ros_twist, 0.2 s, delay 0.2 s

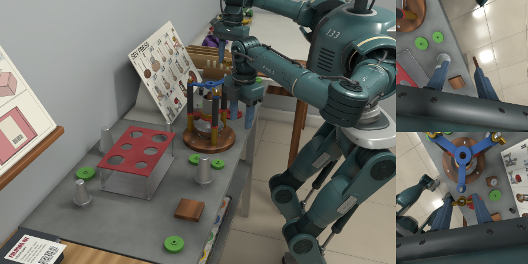R 413 -73 273, 8 11 -99, 83 -56 0, 39. L 410 235 222, 0 0 -100, -57 82 0, 50. Base. Camera 598 1271 828, -5 -85 -53, -100 6 1

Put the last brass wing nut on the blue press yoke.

right_twist: {linear: {x: 0.000, y: 0.005, z: -0.031}, angular: {x: -0.02, y: 0.02, z: -0.05}}
right_gripper: {position: 0.031}
left_twist: {linear: {x: 0.000, y: 0.000, z: 0.000}, angular: {x: 0.00, y: 0.00, z: 0.00}}
left_gripper: {position: 0.050}
cmd_vel: {linear: {x: 0.000, y: 0.000}, angular: {z: 0.00}}
